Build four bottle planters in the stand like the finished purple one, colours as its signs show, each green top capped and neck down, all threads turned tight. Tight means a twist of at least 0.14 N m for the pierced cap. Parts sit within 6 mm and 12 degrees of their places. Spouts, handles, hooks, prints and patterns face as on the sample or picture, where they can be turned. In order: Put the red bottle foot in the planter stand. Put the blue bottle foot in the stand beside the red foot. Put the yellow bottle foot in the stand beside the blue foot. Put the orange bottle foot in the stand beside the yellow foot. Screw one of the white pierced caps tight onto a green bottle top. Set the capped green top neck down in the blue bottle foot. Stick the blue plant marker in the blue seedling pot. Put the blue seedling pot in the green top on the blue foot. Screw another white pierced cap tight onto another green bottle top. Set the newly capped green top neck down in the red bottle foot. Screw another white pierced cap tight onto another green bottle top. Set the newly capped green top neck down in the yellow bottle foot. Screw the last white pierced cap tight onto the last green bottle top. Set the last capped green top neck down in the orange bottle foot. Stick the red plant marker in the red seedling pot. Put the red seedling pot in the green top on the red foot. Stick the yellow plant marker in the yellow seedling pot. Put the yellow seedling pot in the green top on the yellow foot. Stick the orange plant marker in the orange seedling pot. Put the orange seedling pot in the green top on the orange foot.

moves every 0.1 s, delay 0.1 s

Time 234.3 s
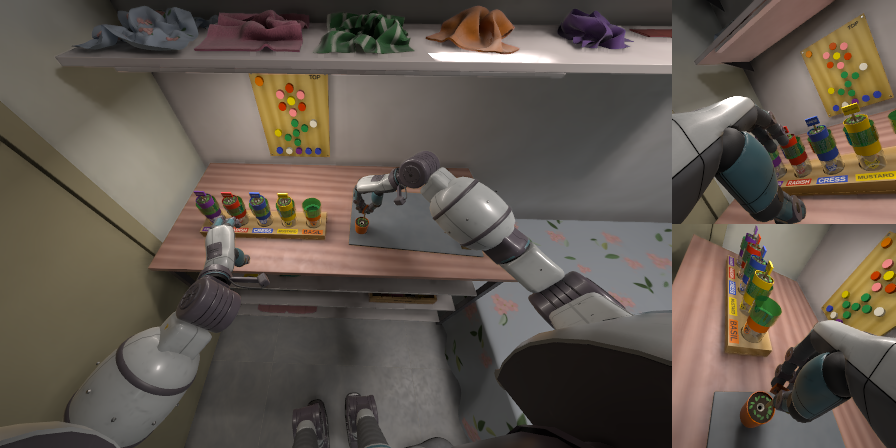C552 R529653389496600502417496556000t522547653i534568654m509568655e628620293 L433639344492583556537554425080t521492653i533393654m509392655e378633203 E492553

hold
R501500500
hold
hold
R500506500
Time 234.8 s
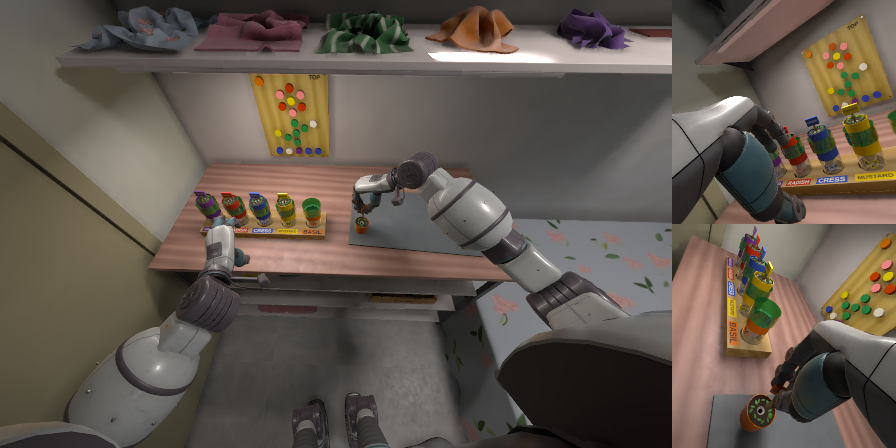C552 R529653389496600502417495556000t522547653i534568654m509568655e627621293 L433639344492583556537554425080t521492653i533393654m509392655e378633203 E492553

R501512499
R501518499
R501519500
R500520500
